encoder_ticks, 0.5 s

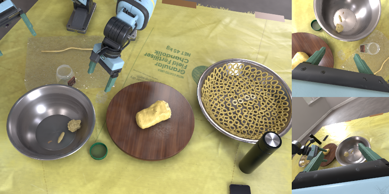R joints 19 21 -3 116 78 -36 128, 466 -180 329, 66 66 -36, 61 -75 -27, 110. L joints 35 0 -22 98 4 -64 157, 452 75 175, 30 -26 -92, -67 -74 -1, 90. Torso joints 16. Camera 1102 250 1124, -54 0 -84, -13 99 8
2263,2289,2012,3365,2931,1636,3506,110,2446,2053,1800,3163,2095,1317,3834,90,16

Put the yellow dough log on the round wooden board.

done
